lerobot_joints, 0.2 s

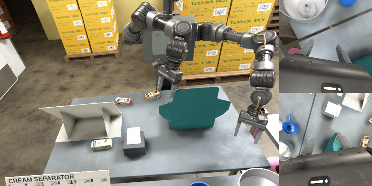R joints 129 -17 -131 62 -74 42 29, 604 -29 1142, 20 -24 -95, -76 -65 0, 74. L joints 101 37 -121 69 -45 13 -79, 715 351 939, 38 -20 -90, -48 -88 -1, 74. Torso joints 726. Base. Camera 1273 -42 1685, -76 -13 -63, -9 99 -9
{"right_j1.pos": 129.4, "right_j2.pos": -16.9, "right_j3.pos": -131.2, "right_j4.pos": 62.2, "right_j5.pos": -73.7, "right_j6.pos": 42.2, "right_j7.pos": 29.0, "right_grip.pos": 67, "left_j1.pos": 101.5, "left_j2.pos": 36.9, "left_j3.pos": -121.0, "left_j4.pos": 69.2, "left_j5.pos": -44.7, "left_j6.pos": 13.1, "left_j7.pos": -79.2, "left_grip.pos": 68, "t1.pos": 726.2, "forward.pos": 0.0, "left.pos": 0.0, "turn_left.pos": 0.0}

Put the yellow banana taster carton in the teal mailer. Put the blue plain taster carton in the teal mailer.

{"right_j1.pos": 130.2, "right_j2.pos": -16.8, "right_j3.pos": -130.1, "right_j4.pos": 63.6, "right_j5.pos": -74.1, "right_j6.pos": 41.7, "right_j7.pos": 30.1, "right_grip.pos": 67, "left_j1.pos": 102.1, "left_j2.pos": 38.2, "left_j3.pos": -120.8, "left_j4.pos": 71.1, "left_j5.pos": -44.8, "left_j6.pos": 12.3, "left_j7.pos": -78.9, "left_grip.pos": 68, "t1.pos": 726.1, "forward.pos": 12.0, "left.pos": -0.1, "turn_left.pos": -1.7}
